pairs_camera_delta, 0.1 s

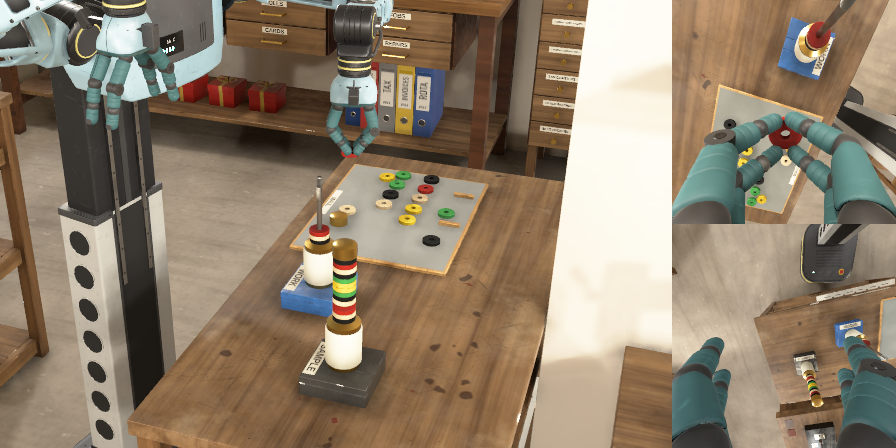R -291 -174 1385, -1 88 47, 52 -40 76, 112, tips 19 -66 131, 19 66 131, -19 66 131, -19 -66 131. L 30 -142 1756, -2 92 38, -100 -3 2, 1, tips 21 8 129, 19 -9 129, -19 -9 129, -19 12 129. Base. Camera 953, 1 -88 -47

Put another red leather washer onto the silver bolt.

R: position x=+0 y=+0 z=+0 thumb thumb_x=+0 thumb_y=+0 thumb_z=+0 index index_x=+0 index_y=+0 index_z=+0 middle middle_x=+0 middle_y=+0 middle_z=+0 ring ring_x=+0 ring_y=+0 ring_z=+0 | L: position x=-31 y=-2 z=-58 rotation rx=-1.0 ry=+2.2 rz=+1.1 grip=-1 thumb thumb_x=-2 thumb_y=-10 thumb_z=-5 index index_x=+0 index_y=+18 index_z=-10 middle middle_x=+0 middle_y=+18 middle_z=-10 ring ring_x=+0 ring_y=-19 ring_z=-10 | base forward=+0 left=+0 turn_left=+0.0
